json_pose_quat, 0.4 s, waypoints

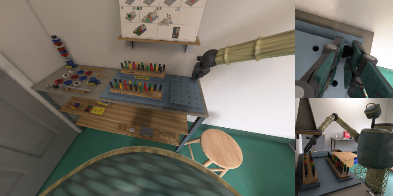R 813 -166 62, 55 3 -83, 5 -100 0, 13. Base. Camera 127 20 485, 66 17 -73, 25 -97 0
{"arm": {"position": [0.813, -0.166, 0.062], "rotation": [0.007, -0.958, -0.022, -0.287], "gripper": 0.013}, "base": [0.000, 0.000, 0.000]}

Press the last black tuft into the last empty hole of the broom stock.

{"arm": {"position": [0.791, -0.159, 0.099], "gripper": 0.000}}
